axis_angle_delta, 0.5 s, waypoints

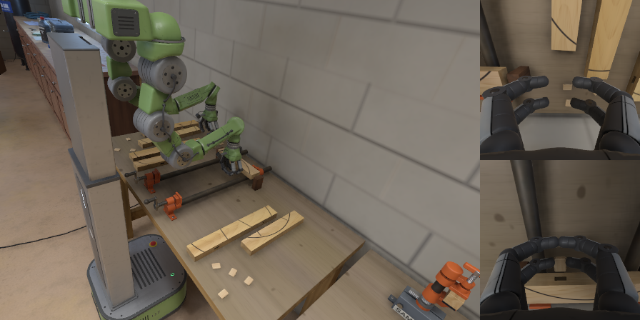R 439 -162 66, 0 0 -100, 0 100 0, 0, tips 18 -8 130, 18 5 130, -18 16 131, -18 -16 131. L 517 154 121, 0 0 -100, -1 100 0, 32, tips 18 24 131, 18 -24 131, -18 -24 130, -18 24 130. Base. Camera -280 -978 807, 59 62 -52, 77 -63 13

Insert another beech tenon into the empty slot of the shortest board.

right position: 2.2 0.0 -0.1; thumb: 0.0 0.1 0.0; index: 0.0 -0.2 -0.1; middle: 0.0 -0.4 -0.2; ring: 0.0 0.4 -0.2
left position: 0.0 0.0 -0.1; gripper: 3.2; thumb: 0.0 -0.1 0.0; index: 0.0 0.0 0.0; middle: 0.0 0.0 0.0; ring: 0.0 0.0 0.0
